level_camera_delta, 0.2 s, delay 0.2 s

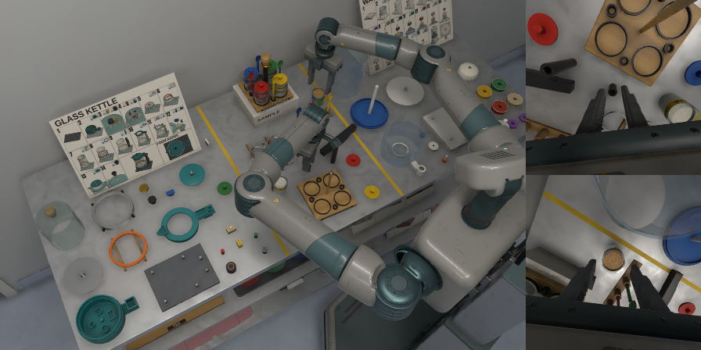R 204 1410 1228, 0 100 -1, 78 0 -62, 66. L 153 1467 925, 0 100 0, -46 0 -89, 31. Base. Camera 2291, 0 86 51, 100 0 0

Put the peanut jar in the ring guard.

R500500500 L501513500500500500500 B500500500
